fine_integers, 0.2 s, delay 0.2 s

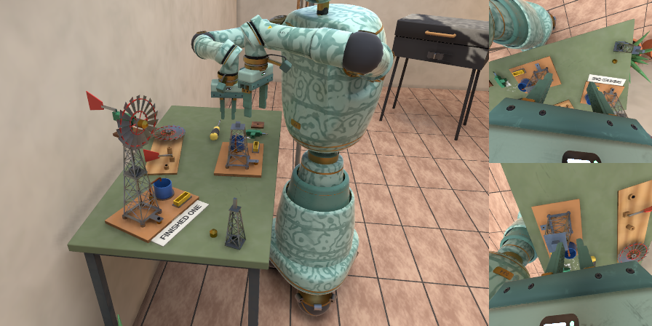R 416 -37 208, 0 -5 -100, 88 -47 3, 24. L 422 156 306, 0 0 -100, 89 45 0, 67. Base. Camera 939 1034 729, -41 -75 -51, -88 48 0
41563,-3733,20804,26581,15863,-396,2394,42173,15632,30580,-16451,-26721,-3,6715,0,0,0

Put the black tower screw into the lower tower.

49925,-5846,17336,23902,18528,-1064,2094,42202,15629,30568,-16449,-26715,5,6715,22,-9,3
